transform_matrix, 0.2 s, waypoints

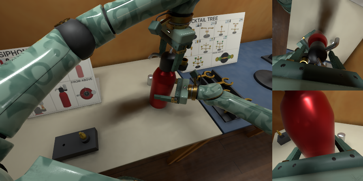R 506 -2 981, 10 97 -21, 99 -11 -1, 96. L 505 -9 1135, -1 0 -100, 81 59 0, 78. Base. Camera 131 18 1397, 62 15 -77, 24 -97 0
right matrix: 0.028 0.994 0.104 0.506 0.206 -0.108 0.973 -0.002 0.978 -0.006 -0.208 0.981; gripper: 0.096
left matrix: -0.586 0.810 -0.007 0.505 0.810 0.586 0.003 -0.009 0.007 -0.004 -1.000 1.135; gripper: 0.078
base: 0.000 0.000 0.000

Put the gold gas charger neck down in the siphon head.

right matrix: 0.029 0.994 0.104 0.507 0.206 -0.108 0.973 -0.002 0.978 -0.007 -0.208 0.981; gripper: 0.081
left matrix: -0.585 0.811 -0.007 0.506 0.811 0.585 0.003 -0.009 0.007 -0.004 -1.000 1.156
